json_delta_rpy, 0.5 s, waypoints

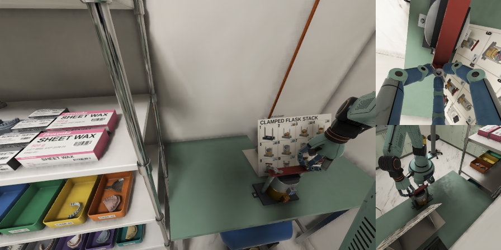R 335 -338 199, 5 3 -100, 96 -27 4, 17, tips 0 -16 145, 15 9 147, -13 8 146. Base. Camera 58 196 663, 79 -13 -60, -16 -99 0

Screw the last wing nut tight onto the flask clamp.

{"arm": {"position": {"x": 8.2, "y": 0.7, "z": 5.8}, "rotation": {"roll": -1.5, "pitch": 2.7, "yaw": -0.1}, "grip": 0.36, "thumb": {"thumb_x": 0.0, "thumb_y": -17.1, "thumb_z": 1.3}, "index": {"index_x": 13.8, "index_y": 8.5, "index_z": -1.2}, "middle": {"middle_x": -15.7, "middle_y": 8.7, "middle_z": 1.1}}}
